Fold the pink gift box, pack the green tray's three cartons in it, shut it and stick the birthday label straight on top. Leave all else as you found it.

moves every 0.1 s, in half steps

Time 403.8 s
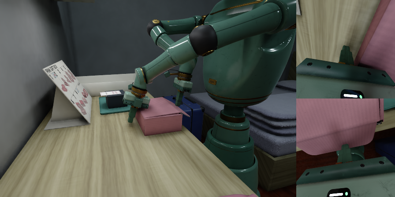C518 R535576452479598495476500597000e511483504 L478586432469595493592532523000e543499393

R497570499e508582521 L499506498498498501500
R491540501500500500500e505550520 L503502501500498496500
R486504499498500504500 L505494501503500489500
R486476497499500505500 L508492502503500486500
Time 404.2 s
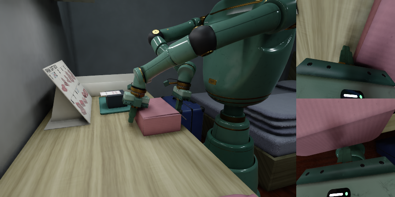C518 R534585453479598495476500597000e512494507 L479586432474596493593527524000e543499394

R485462495499500505500 L512494504505500485500
R482454494499500505500 L513496506505500485500
R480450494499500505500 L510496505504500484500
R477450493 L510496505506502482500
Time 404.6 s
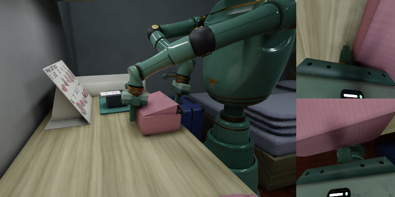C518 R531576452476597494476500597000e510487507 L481585432487599496596514525000e543500397

R475454494 L513496506504502484500
R471462492501500497500 L510496505503500486500
R466470490500500493500 L508498505502500492500
R460482489501500490500
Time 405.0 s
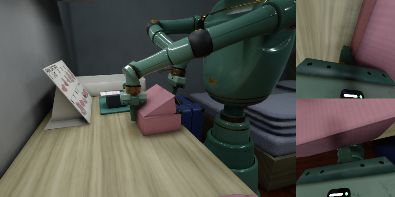C518 R525568450478597494476500597000e509480510 L483585433497600499597503525000e543502401

R460492489503500489500 L502502503
R474498492 L498508501499500505500
R489500497 L496516500496500512500
R497500499 L495520499494500518500
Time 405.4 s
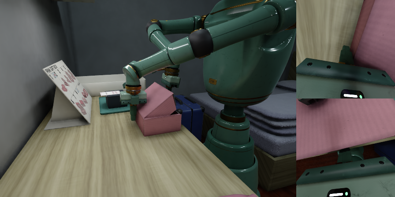C518 R521568449484599496475500597000e509481512 L482584433495600499597505525000e543501400

L492524498494500520500
R497496499 L489526497493500523500
R499496498 L489524497493500523500e499498487
R503496501 L492514498495500519500
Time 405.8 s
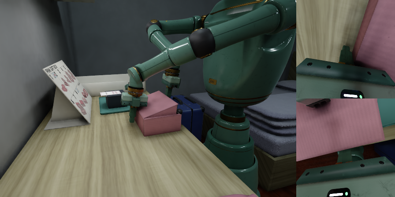C518 R521569449484599496476500597000e509481512 L480587432483598496595518525000e543501397

R505496501 L493512497495500515500
R512494504 L495512499496500512500
R520492506 L496510498496500512500
R533492508499500503500 L496506498496500512500
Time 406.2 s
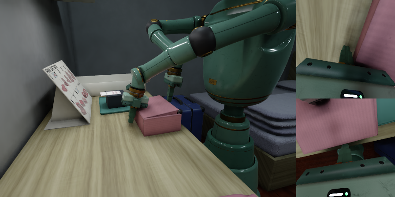C518 R525568450483598495476500597000e509480511 L479587432476597494594525524000e543500396

R541488510500500507500 L496504498495502515500
R533474508499500510500 L495504499496502516500
R520464506498500508500 L496508498497500514500
R511476503 L499512498496500509500
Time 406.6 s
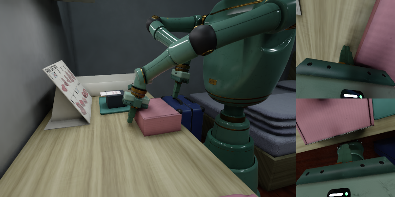C518 R531563452477597494476500597000e509476509 L478587432468595492592533524000e543499394

L500516500
hold
hold
hold
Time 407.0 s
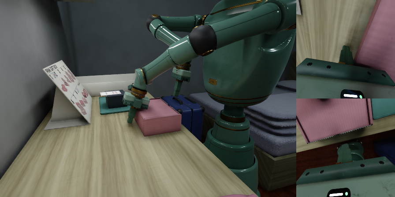C518 R532562452477597494476500597000e509475508 L478587432468595492592533524000e543499394

hold
R482482513500498500530 L498482492502496487500
R463466527500496500500 L500448488507494470500
R457462533500496500500 L503420498511496468500
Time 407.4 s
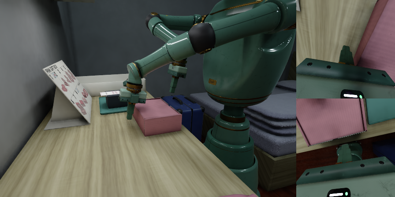C518 R527557456477597493474500596000e509472514 L478580430484599495595517527000e542497395

R456464531501496502500 L514414503510496470500
R446454526513496506500 L519418493508476483500e494446475
R433446520526498508500 L523428484506454499500
R428442516531498509500 L526432477507444503500
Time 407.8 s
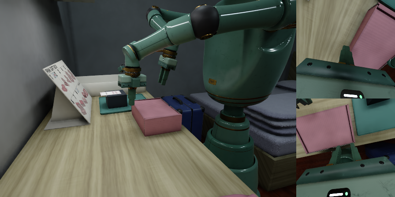C518 R513546461473596505471487595030e509462521 L482563428492600499587507550000e541486389

R426440517532498511500 L526432477507440503500
R425440520532500511500 L525432480505440501500
R425438520532500511500 L525432480504440502500
R427438519532498511500 L527432479504442502500e517434466
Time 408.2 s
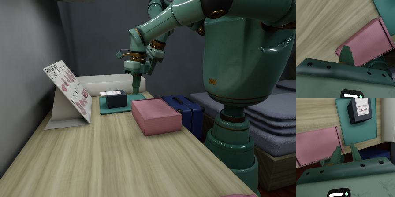C518 R497533466466590527472463589030e513451515 L487549424490599499556507583000e544473378

R427438519532498511500 L527432479505442501500e520430471
R427438519531498512500 L527432479507440503500
R430440516530498510500 L526432477507442503500
R460464511519498507500 L524432478505442501500
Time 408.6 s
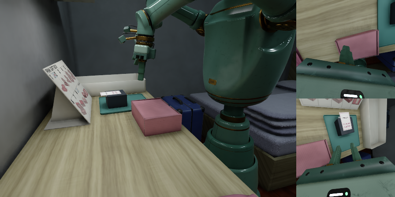C518 R482520469460580545474443578030e516446509 L493534419487599498515504599000e549458372

R488488503 L525432480505442501500
R498498501502500503500 L527432479504440502500
L525436480504444502500
L516460488503466501500
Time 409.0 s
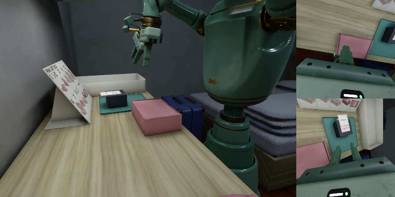C518 R481520469459579546475442577030e516445508 L497520414485599496474500597000e556445369

L507486496
hold
L500498500500500500500
L501500502
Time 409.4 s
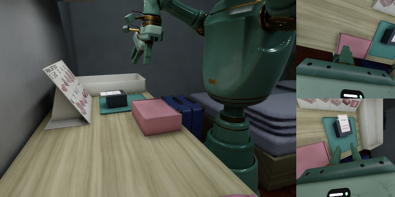C518 R481520469459579546475442577030e516445508 L498520414486599496472500596000e557444368

R501508502e501504497 L501508502e497510499
R500522500e500510493 L500522500e494528494
R499536498e501518490 L499536498e493544488
R499544498e498526489 L499546498e490554487
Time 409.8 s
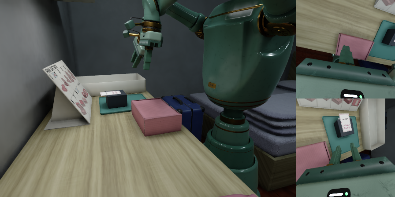C518 R481526469459579546475442577030e516447506 L498526414486599496472500596000e556450367

R500554500501500497500e495534489 L502556499501500497500e487560487
R501550502e495532489 L500550500e488554488
R501542502e496528493 L501542502e489546490
R501536502e496526493 L501536502e492540491
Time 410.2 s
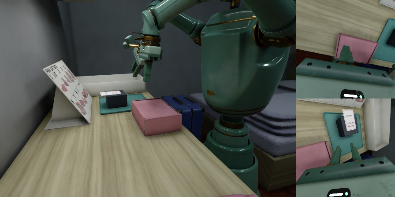C518 R481537469460579546474442577030e515455504 L497537414487599496472500596000e553462365

R502536499e496526493 L501534502e493538492
R502536499e496528493 L502536499e492540491
R500540500e496530493 L502542499e491542489
R500540500e497528490 L501542502e489544490
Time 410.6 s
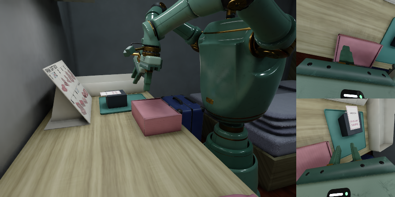C518 R481546469460579546474442577030e514461502 L497546414487599496472500596000e551471362

R503538501e497526490 L501540502e489542490
R503532501e499520491 L503532501e492534491
R503522501e505514492 L503520501e495528491
R503510501499500503500e509504495 L503510501499500503500e499520494
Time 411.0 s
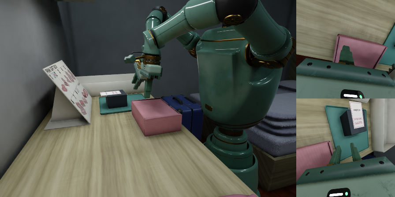C518 R481553469459579546474442577030e514466501 L498553414487599496472500596000e549479361

R501500502e507498496
L503498501500500500500
hold
hold
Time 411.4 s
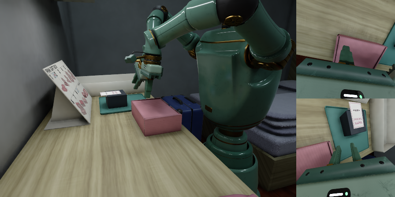C518 R482552470459579546475442577030e515465500 L498552414486599496472500596000e549479360

hold
R502500499e486516511
Re463542532
R501502502e454556544
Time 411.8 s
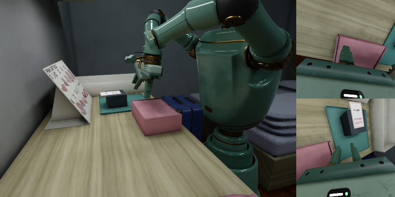C518 R482552469459579546475442577030e511469504 L498552414486599496472500596000e549480360

Re457564540
R503500501502500499500e460572534
Re465576531
Re472572524
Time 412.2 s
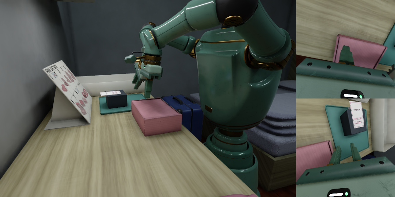C518 R482552469459579546474442577030e503484512 L498553414486599496472500596000e549479360

Re478570518
Re483566515
R490500503505500501500e490550506 L500498500500500500534
R454494509520500506500e499520482 L500500500
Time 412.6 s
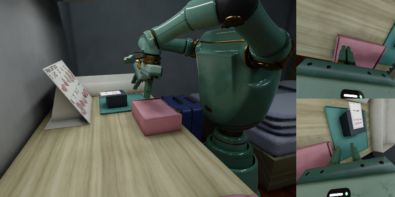C518 R479552470459577549475439575030e499497515 L498552414486599496472500596019e549480360

R422488514533498513500e503504463 L500502500499500498500
R411488515539496514500e504510456
R410494513541496513500e504526453
R411502512539496514500e504546453
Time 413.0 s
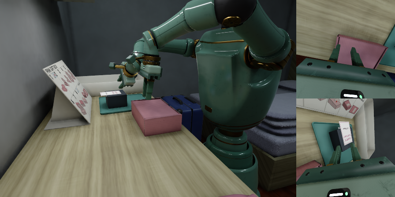C518 R459550473452556568480418554030e500501506 L497553414487599496472501596034e549480361

R412508509540496516500e508564451
R414514505539496514500e513578448
R427516502533496513500e518578449
R461510501519496507500e512544474
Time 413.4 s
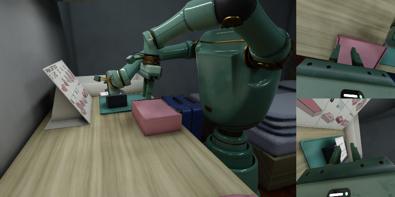C518 R442554474448532579487406530030e503516494 L497553414487599496472500596034e549480361

hold
hold
hold
hold
hold
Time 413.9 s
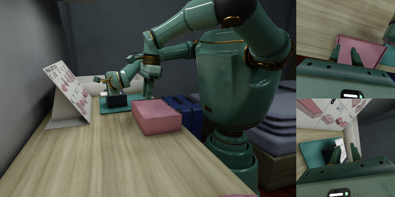C518 R442553474447531579488405529030e503518493 L497553414487599496472500596034e549480361

R503498501
hold
hold
R488526514e501514502
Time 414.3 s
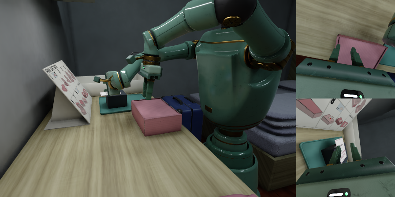C518 R442553474446531578488405529030e503518494 L497553414487599496472500596034e549480361

R474554527e504530502
R469562530500498500500e505538501
R469558530
R478536525
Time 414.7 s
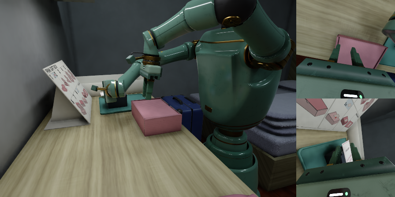C518 R436566481447531579488405529030e504525493 L497553414487599496472500596034e549480361

R485516521
R488508519500498500500
R489506516
R493502511
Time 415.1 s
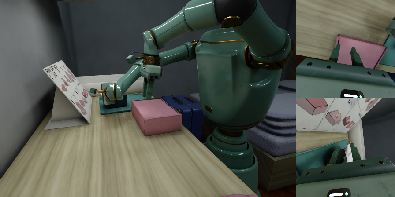C518 R433569485446531578488405529030e504526495 L497553414487599496472500596034e549480361

hold
hold
R502498499500500500470
hold
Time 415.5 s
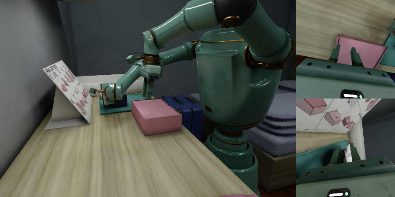C518 R432569485446531578488405529012e504526496 L497553414487599496472500596034e549480361

hold
hold
hold
hold
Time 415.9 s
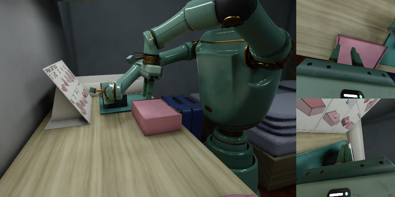C518 R432568485446530579488405528000e504526496 L498553414487599496472500596034e549480361

hold
hold
R502502499497500502500
R504486500495500515500
R507464500493500527500
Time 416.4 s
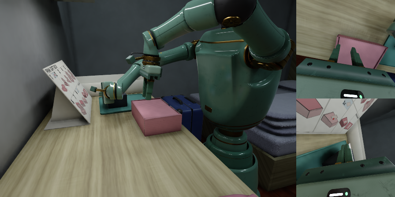C518 R432566485443527578495405530000e503526497 L497553414487599496472500596034e549480361

R510444501494500529500
R509436504497502525500
R505436504503504512500
R501438502506502499500
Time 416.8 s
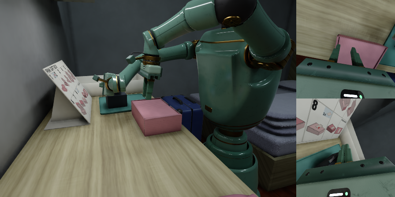C518 R434552486441520578509405531000e501520502 L497553414487599496472500596034e549480361

R500462500505502497500
hold
R502498499502500499500
hold
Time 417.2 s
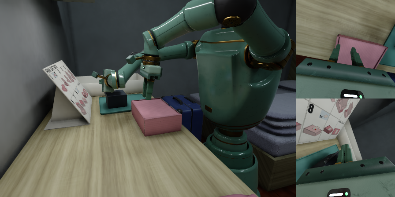C518 R434549486441519579507405529000e500518503 L497553414487599496472500596034e549480361

hold
R499496482500468500500
R498492462499436498500
R504490453499424498500
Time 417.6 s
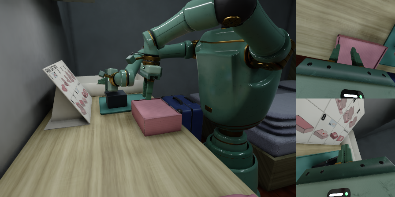C518 R433548480420520557498405530000e499515511 L497553414487599496472500596034e549480361

R510492447501422497500e495454580
R519492442501422497500e500448573
R528492438501422497500e505450570
R540494436501422497500e510454566
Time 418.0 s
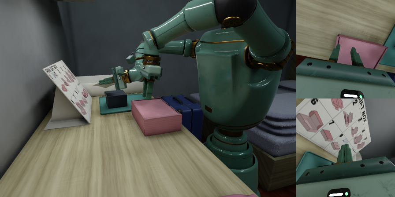C518 R438546467402521504481404522000e498505528 L497553414487599496472500596034e549480361

R550494437500422500500e514456566
R561496439500420500500e518478576
R571500440501420497500e521502585
R580500447502422499500e523508577
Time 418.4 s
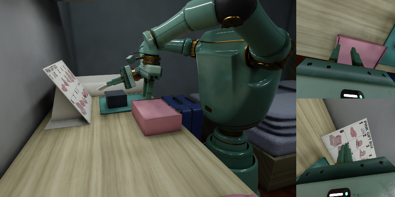C518 R452546454416521450471404507000e502500543 L497553414487599496472500596034e549480361

R588498452500422500500
R596498458500420500500
R599500466500422500500
R588504479500434500500
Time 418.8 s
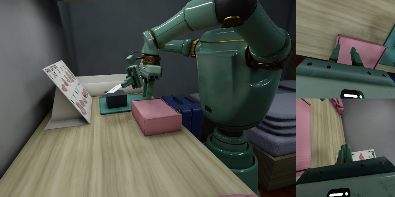C518 R472546445456521413473404490000e507503556 L498553414487599496472500596034e549480361

R573506489502448499500
R566504490500454500500
R564504494500456500500
R562504502503458501500
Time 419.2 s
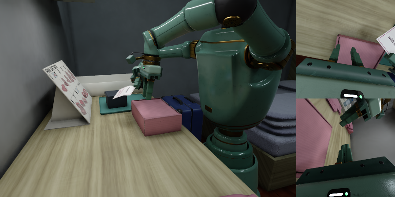C518 R486547443488523403478404480000e512518564 L497553414487599496472500596034e549480361

R560504506501458502500
R563502504498456501500
R579504511497446499500
R597506521498434501500
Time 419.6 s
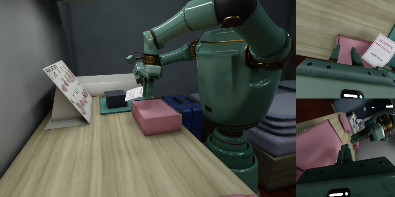C518 R502549446524523406488404473000e516532565 L497553414487599496472500596034e549480361

R594526525502434508500 L498506520501500497500
R577554523508442516500 L492514549503500493500
R547558516508462516500 L488520566504500491500
R519540507 L487520567503500489500
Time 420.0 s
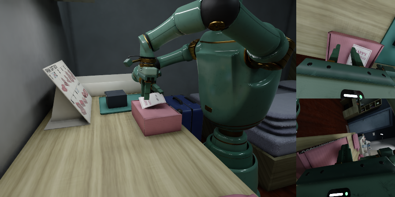C518 R516559449552531420507405468000e514535561 L496556425493600497472500596034e543481368

R507530503 L488518568504500491500
R502528503 L489518567504500491500
R501520502 L493526546
R500510500 L497534518
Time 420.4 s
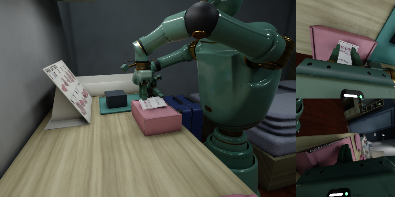C518 R516563450552532421508406468000e515537560 L494562437499600499472501596034e536486380

L500540500
L501540497
L500532500
L500522500
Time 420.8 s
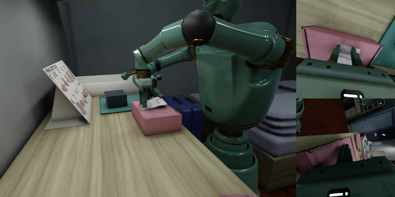C518 R516563450551533421508406467000e515537560 L494570437498600499472500596034e535491380

L500514500
L500510500
L500508500
hold
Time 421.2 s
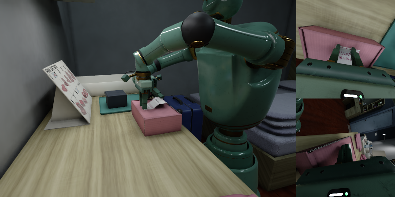C518 R516564450551533420508406467000e515537560 L494571437498600499472500596034e534492380

hold
R502496499496498498515
R502492499
hold
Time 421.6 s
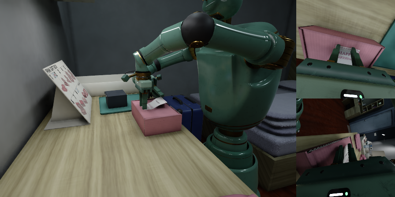C518 R516563450551532420508406467015e515537560 L494571437498600499472500596034e534492380

R499494503
R488490519
R479484534
R483468534
